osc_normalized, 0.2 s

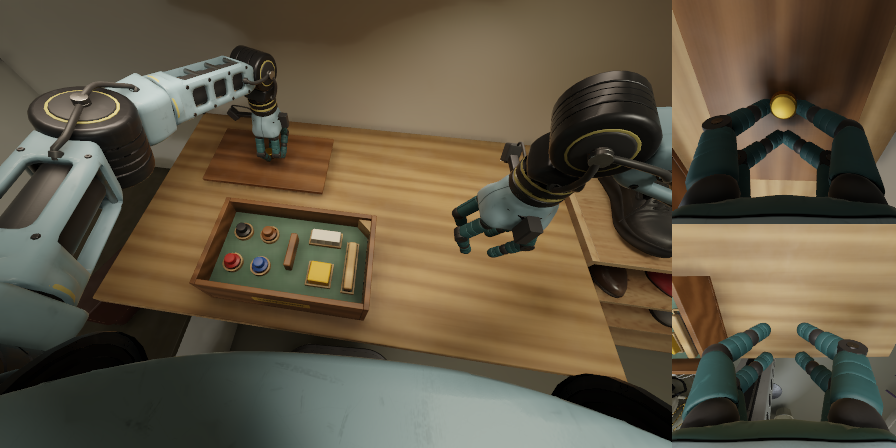R 329 -209 975, 0 0 -100, -7 -100 0, 26, tips 19 -21 131, 19 21 131, -19 21 131, -19 -21 131. L 620 204 842, 0 0 -100, 100 -7 0, 20, tips 18 17 129, 19 -18 130, -19 -6 126, -19 4 125. Base. Camera 122 5 1352, 50 4 -87, 8 -100 0

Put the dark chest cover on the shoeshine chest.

[0.000, 0.000, 0.000, 0.000, 0.000, 0.000, 0.54, 0.000, 0.000, 0.000, 0.000, 0.000, 0.000, 0.000, 0.000, 0.000, 0.000, 0.000, 0.000, -0.010, -0.005, 0.134, 0.000, 0.000, 0.000, 0.91, 0.000, 0.000, 0.000, 0.000, 0.000, 0.000, 0.000, 0.000, 0.000, 0.000, 0.000, 0.000, 0.000, 0.000, 0.000]
